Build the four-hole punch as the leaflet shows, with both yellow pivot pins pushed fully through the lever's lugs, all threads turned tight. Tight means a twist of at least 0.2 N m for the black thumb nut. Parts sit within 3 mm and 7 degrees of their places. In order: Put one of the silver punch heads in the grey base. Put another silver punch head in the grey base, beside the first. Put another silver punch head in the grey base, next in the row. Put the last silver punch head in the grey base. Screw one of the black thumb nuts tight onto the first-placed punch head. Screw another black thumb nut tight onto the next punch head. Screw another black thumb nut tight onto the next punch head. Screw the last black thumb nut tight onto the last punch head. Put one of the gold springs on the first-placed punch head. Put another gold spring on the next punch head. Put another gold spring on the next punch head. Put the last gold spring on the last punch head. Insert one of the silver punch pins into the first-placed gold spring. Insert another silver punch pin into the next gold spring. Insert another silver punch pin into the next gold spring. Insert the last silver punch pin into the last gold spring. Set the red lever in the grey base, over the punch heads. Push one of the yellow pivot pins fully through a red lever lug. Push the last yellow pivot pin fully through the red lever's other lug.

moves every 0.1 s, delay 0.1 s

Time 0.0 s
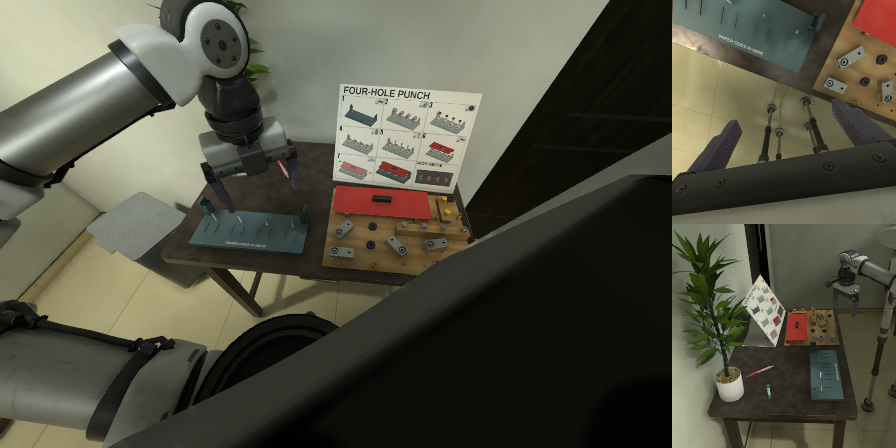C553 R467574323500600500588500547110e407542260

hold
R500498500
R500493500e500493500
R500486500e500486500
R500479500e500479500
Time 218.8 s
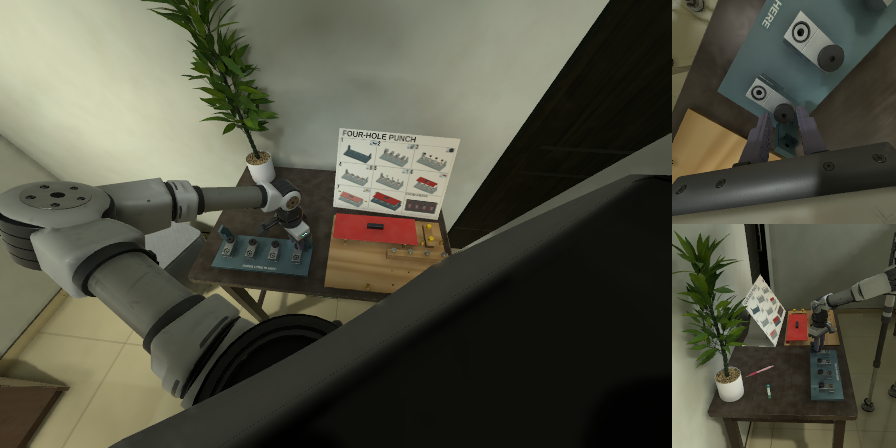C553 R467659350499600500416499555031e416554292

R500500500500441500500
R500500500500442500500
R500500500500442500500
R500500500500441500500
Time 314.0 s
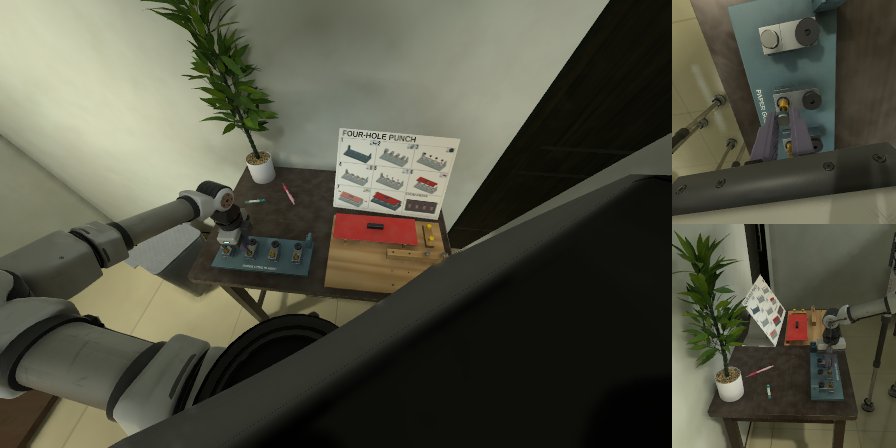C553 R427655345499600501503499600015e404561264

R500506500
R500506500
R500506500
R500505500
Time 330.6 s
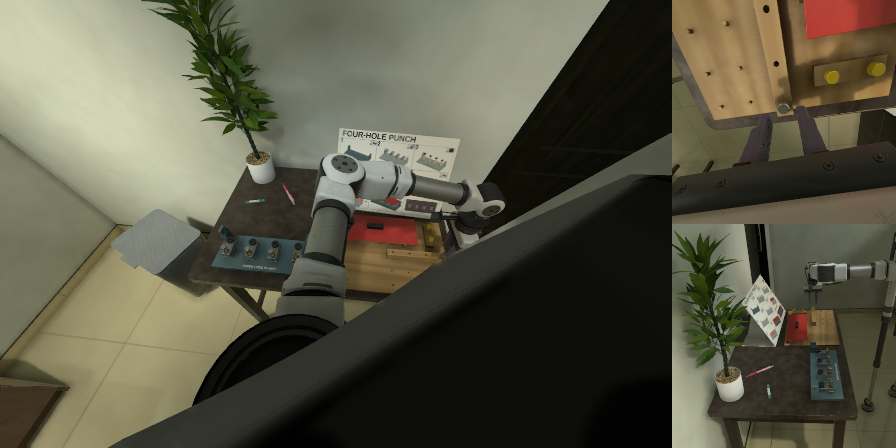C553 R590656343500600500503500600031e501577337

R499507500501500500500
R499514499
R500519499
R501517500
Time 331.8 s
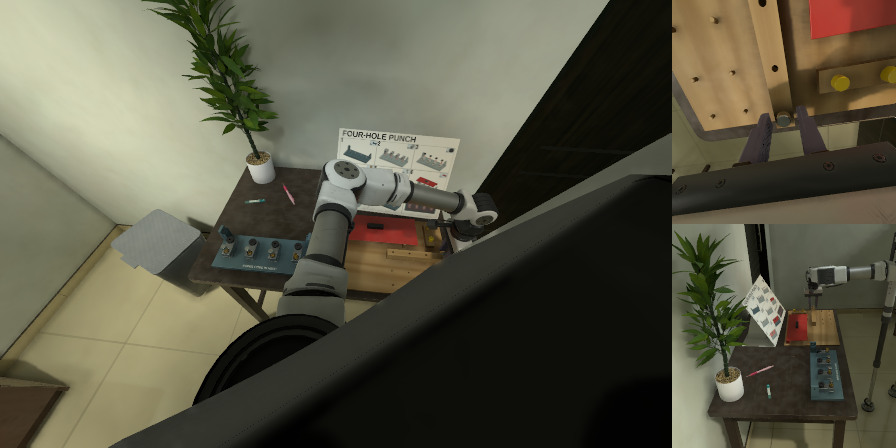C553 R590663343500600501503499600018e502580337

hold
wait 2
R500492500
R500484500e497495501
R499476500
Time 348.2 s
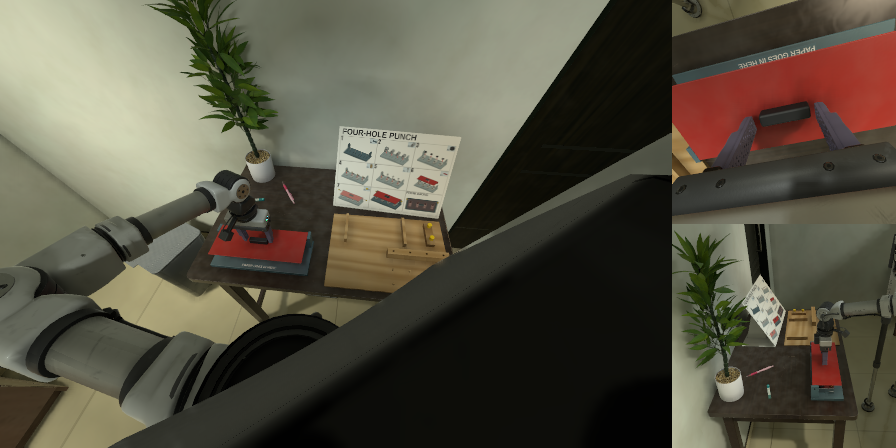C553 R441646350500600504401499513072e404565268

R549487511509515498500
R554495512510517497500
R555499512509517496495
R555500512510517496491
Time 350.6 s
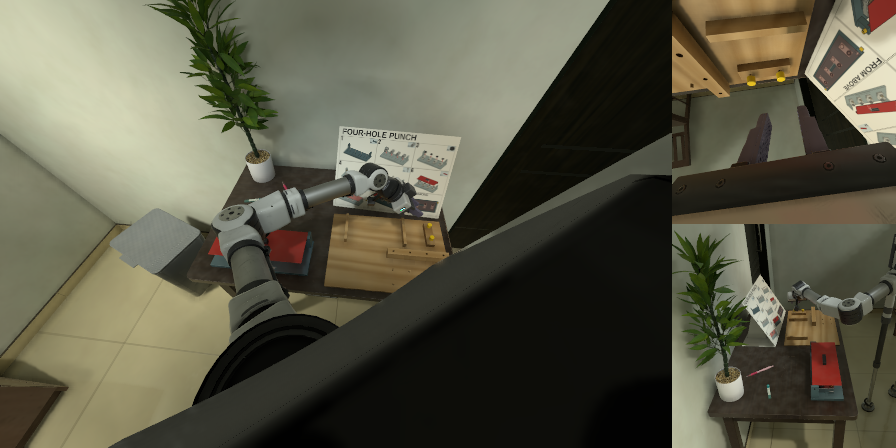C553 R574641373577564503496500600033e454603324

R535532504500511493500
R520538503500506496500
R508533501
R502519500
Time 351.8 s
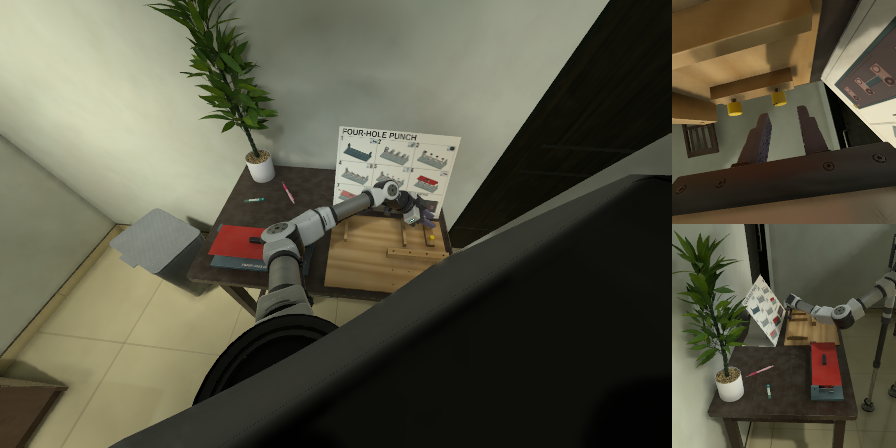C553 R587661374581558492510499600033e468617323

R500510500
hold
hold
R500500500500500500475
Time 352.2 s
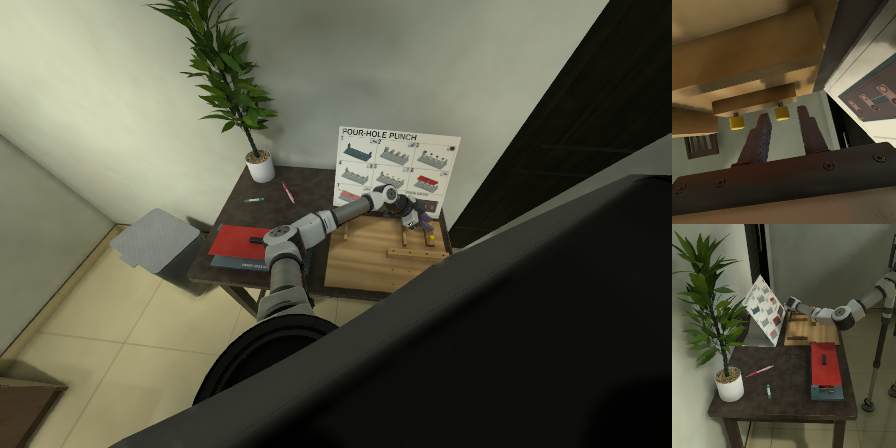C553 R587663374581558492510499600033e468618322

hold
hold
hold
hold
hold
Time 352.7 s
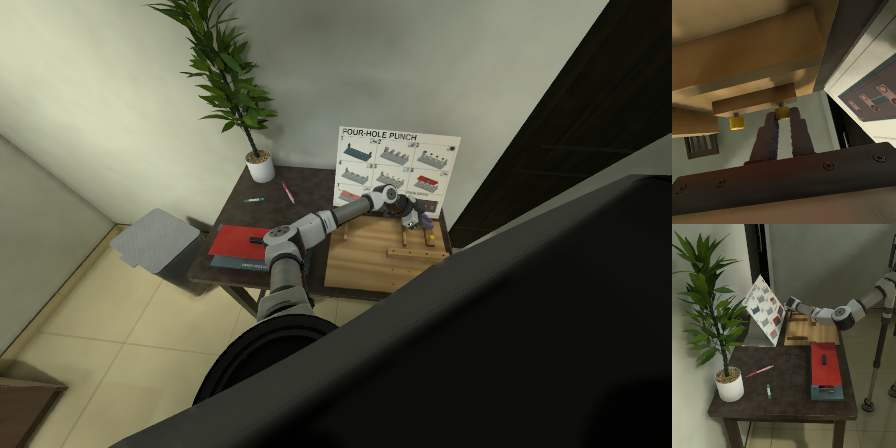C553 R587663374581558492510499600015e468618322

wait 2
R500492500
R499484500500500501500
R492477499500501504500
R481476496499502509500
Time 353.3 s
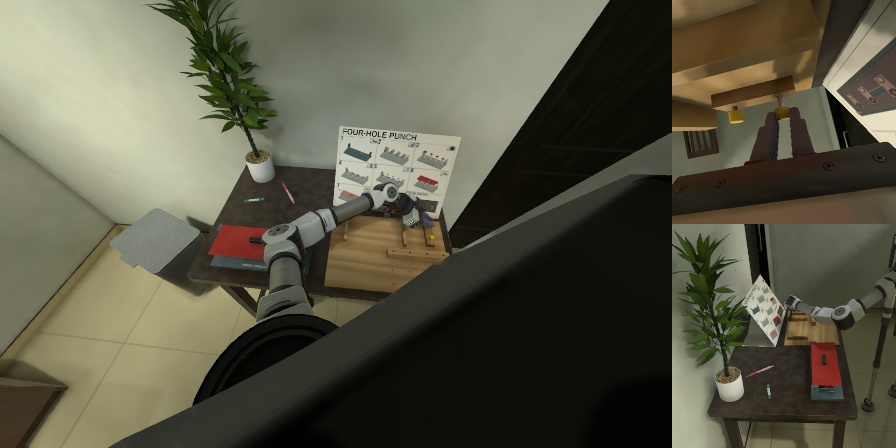C553 R586657374580559492510499599015e467614324

R462481492499505517500
R447488488499507525500
R437496487499507529500
R435500487499507531500
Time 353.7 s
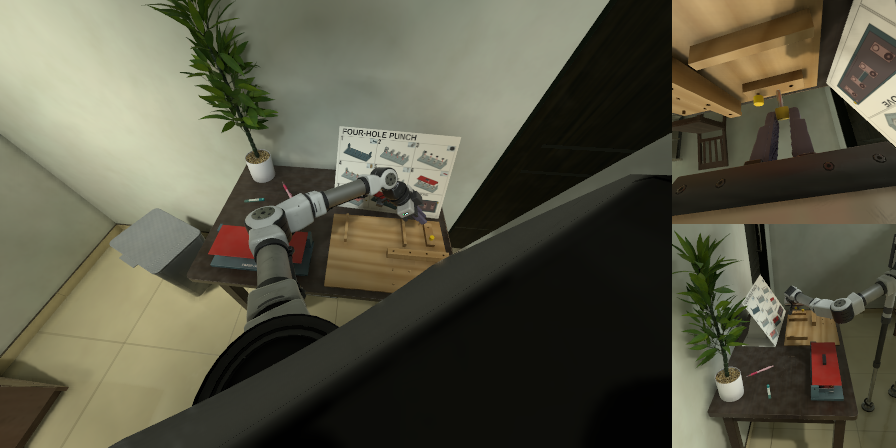C553 R567652370558580487517504599015e457597327

R433503487499507531500
R433503487499507531500
R433503487499506531500
R433502488499505532500
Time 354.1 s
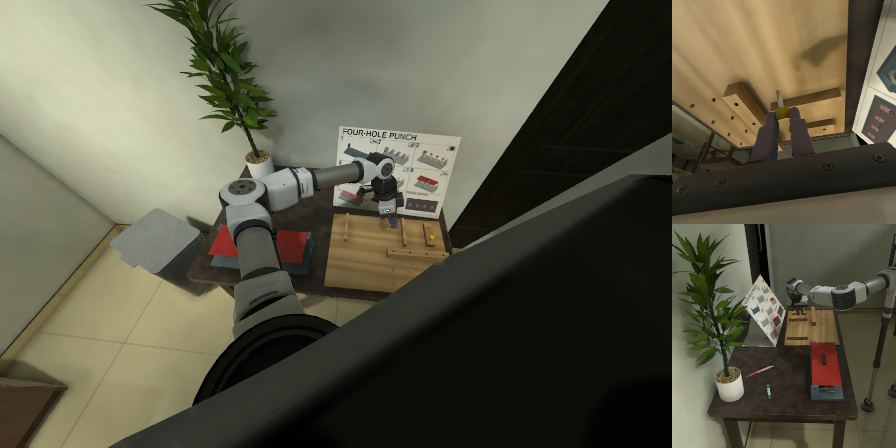C553 R540653364519596482521513597015e453580328

R432501488500504532500e499468500
R432500488500504532500
R433500488500503531500
R434501489501502531500
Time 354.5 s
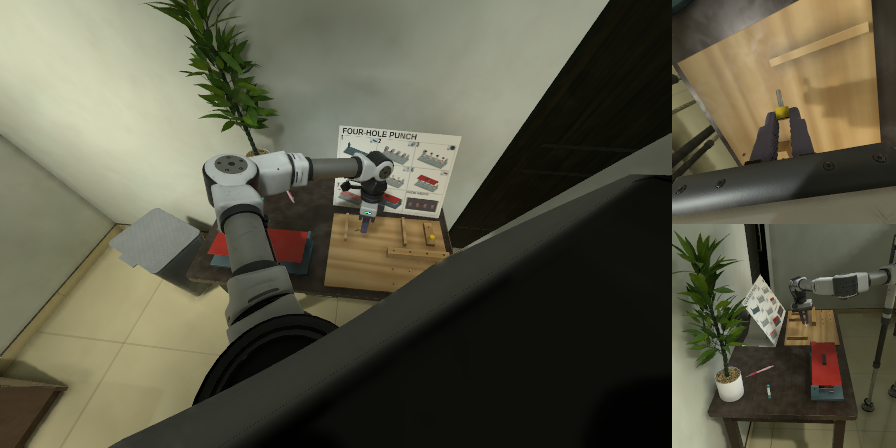C552 R517653363481597483519521596015e453568331

R437506489501501530500
R442510490501501527500
R459513493501501520500
R478514496501501511500
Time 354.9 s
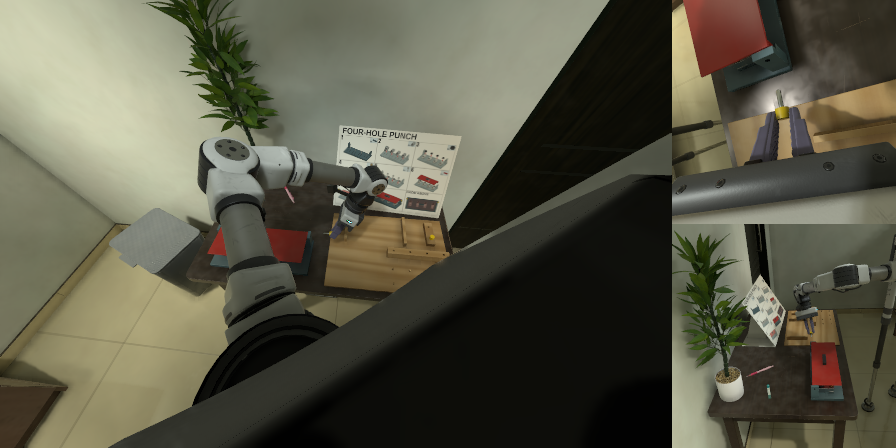C553 R493656357446583485511525596015e455564330

R492510498500500505500
hold
hold
hold
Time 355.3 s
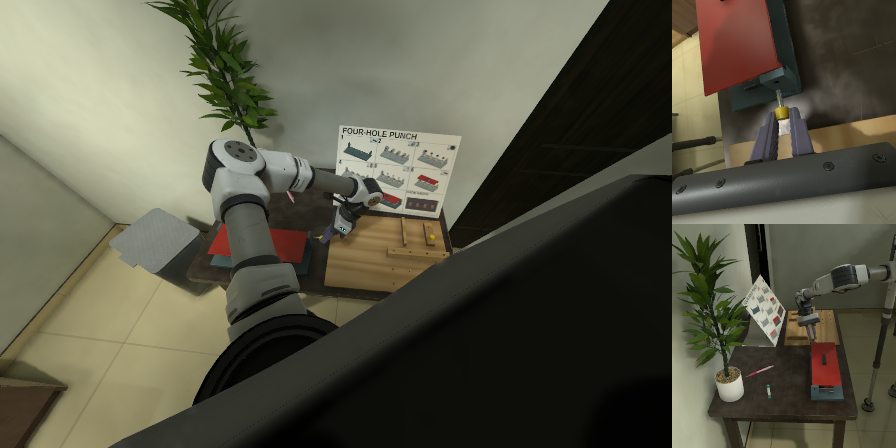C552 R489658358440579485509526596015e456565332

R500500500
R498500501
R496500501501500500500
R495500501
R496500500
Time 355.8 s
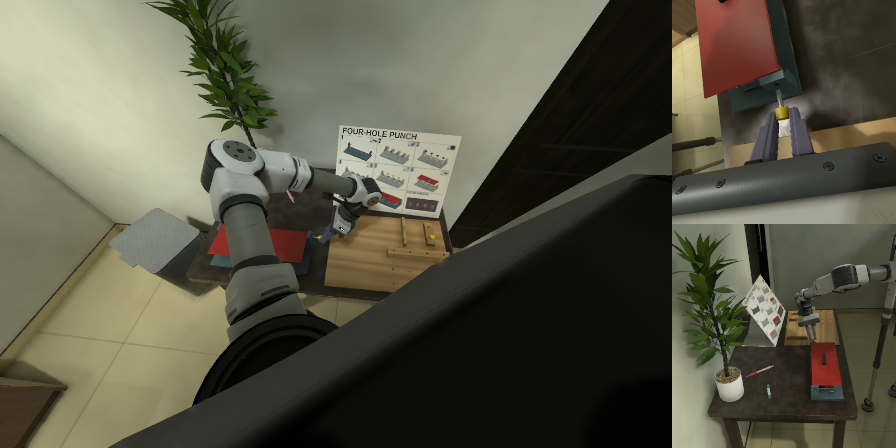C552 R488658358440579485509525596015e455564331

R496500500
R496500501
R496500501
R496500501
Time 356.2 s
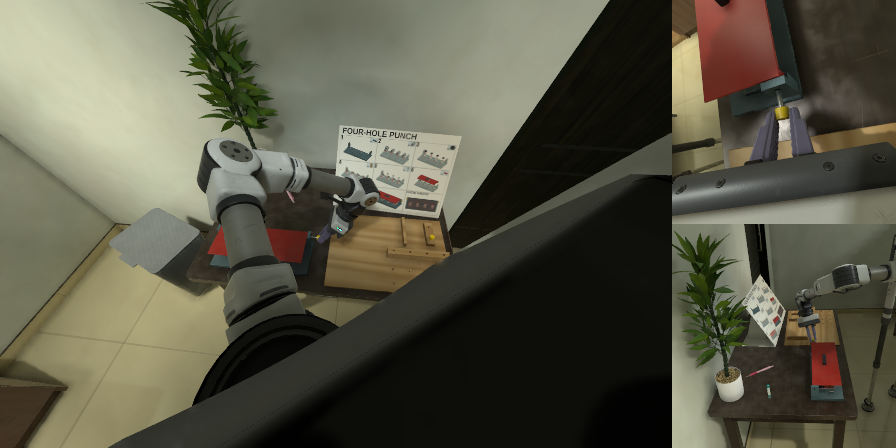C552 R487658358441579485509525596015e454564331

R500500500500500500500
hold
hold
hold
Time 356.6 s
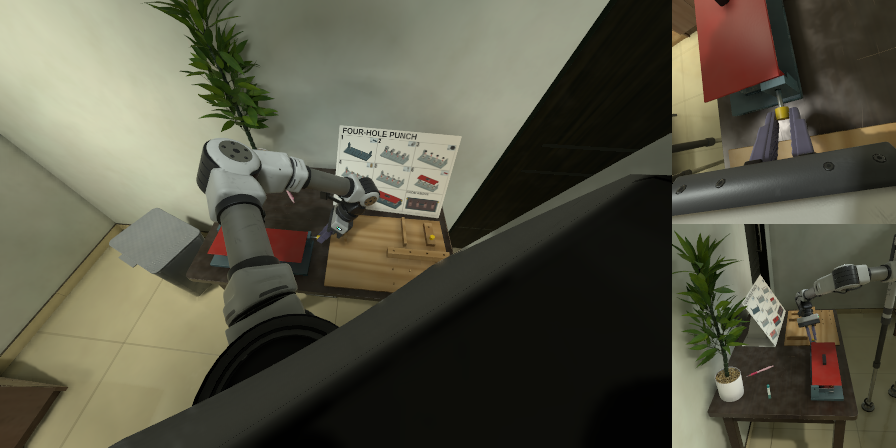C552 R487658358441579485509525596015e454564331

hold
hold
R501500500500500501500
R503500499
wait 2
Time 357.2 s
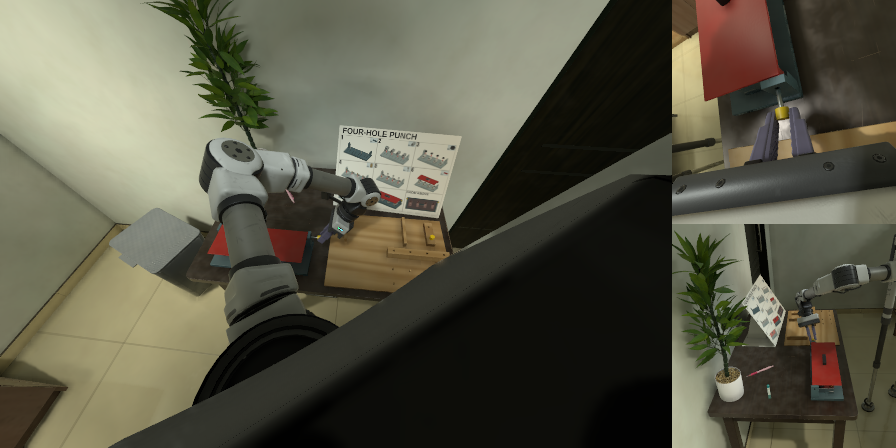C552 R488658358440579485509525596015e455564331

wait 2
R499500501
R497499501
R496499501
R496500500
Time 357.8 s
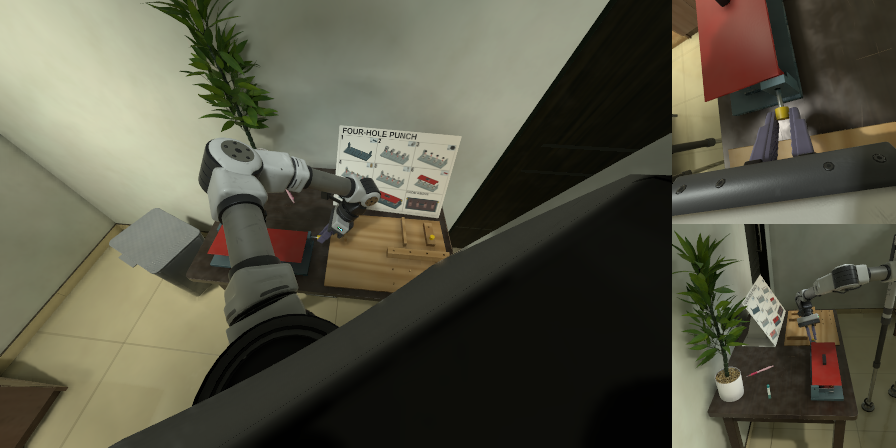C552 R487658358440579485509525596015e454564331

R496500500
R495501501
R495501501500500499500
R494501501
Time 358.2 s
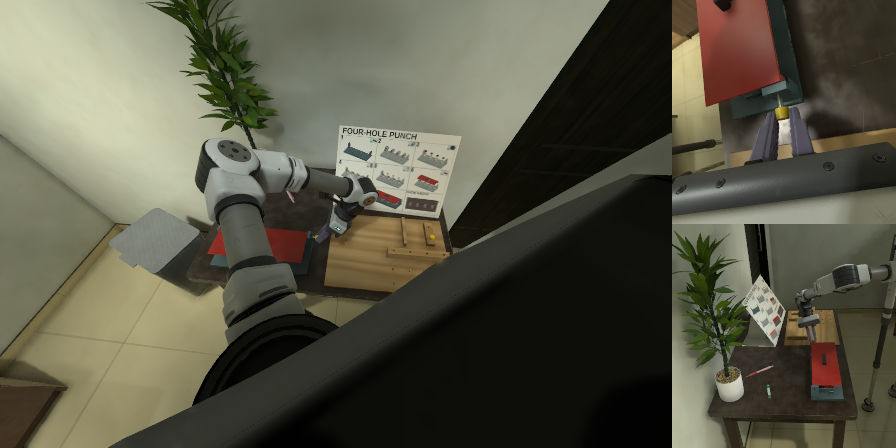C552 R485658358440579485509525596015e453564330

R494501500
R494501500
R494501500
R494501501
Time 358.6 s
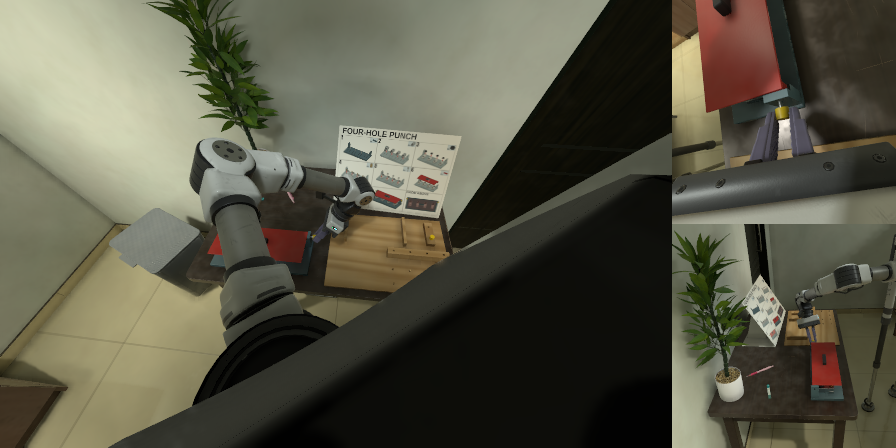C552 R482658359441579485509525596015e451563329

R495501501
R496501501
R497501500
R500500500
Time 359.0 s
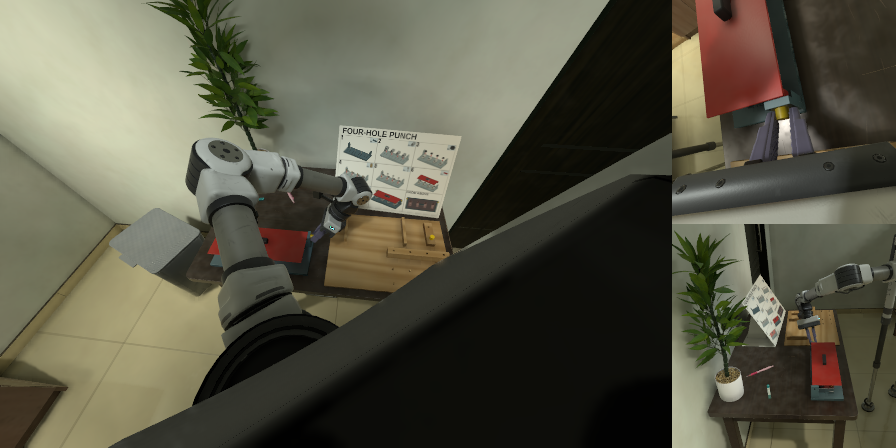C553 R482659357441579486510525596015e451564328

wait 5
R500501500500500500510
R500501500500500500509
hold
hold
hold
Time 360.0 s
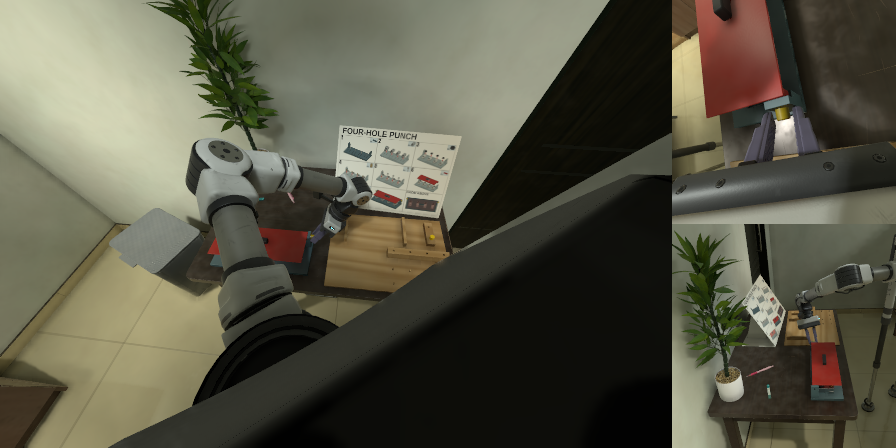C552 R481658359441579485509525596024e450563329

hold
R500499500
R504494501
R510487503
R525479503500500494500
R538475503499500487500
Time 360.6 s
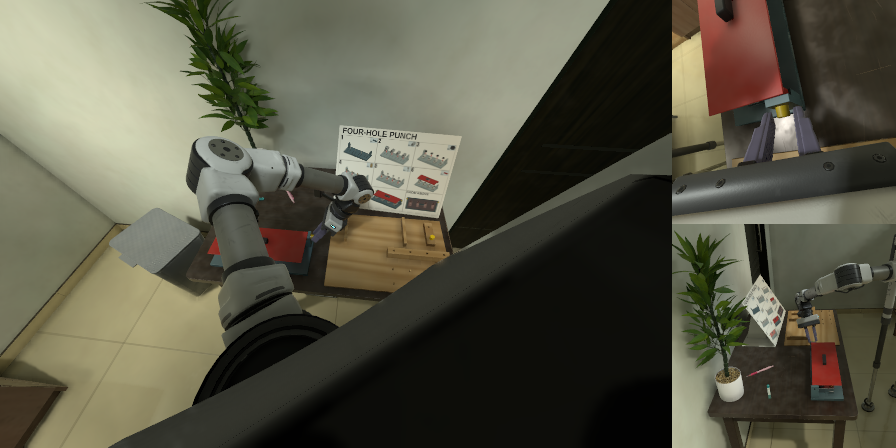C552 R486654359443581485510525596024e452561329

R551480502498500479500
R560489501498499474503
R565496501498498471500
R567499501499498470500
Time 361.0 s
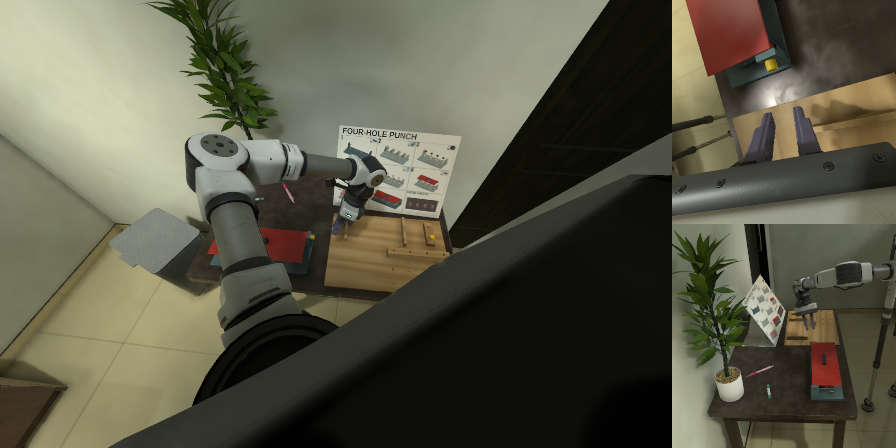C553 R506649359467593484517523596024e451563328

R567501501499497469500
R568501501499497469500
R568500502500496469500
R568499502500495469500
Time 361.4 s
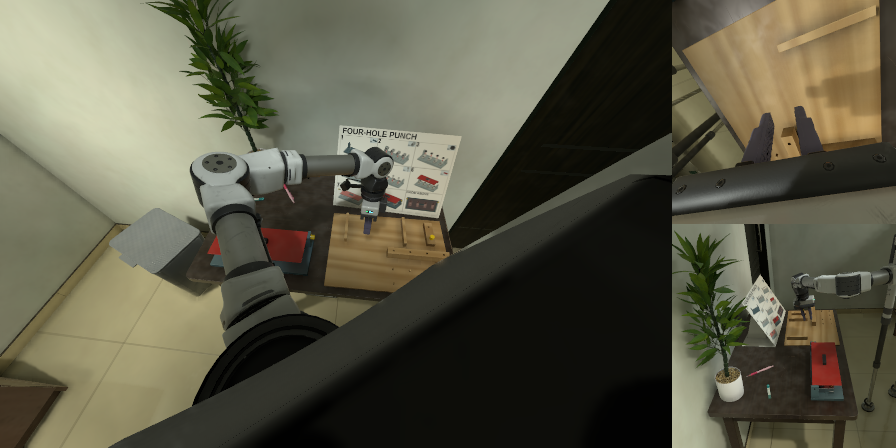C552 R537648361514597482521515597027e449575329

R568498502501494469503
R568498502501494469500
R567500502501494469500
R566503503501493470504
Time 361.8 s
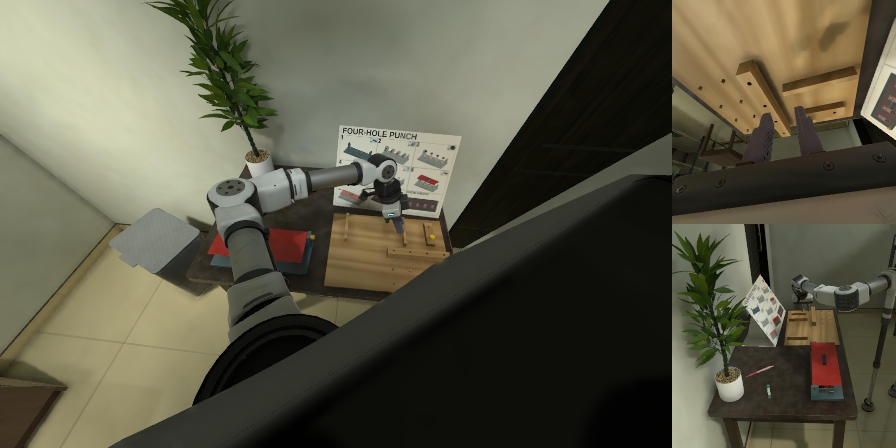C552 R560647361550585485519507598029e452592329

R561510503500493472500
R555517502500493474500
R537521501501495482500
R519520500501497491500
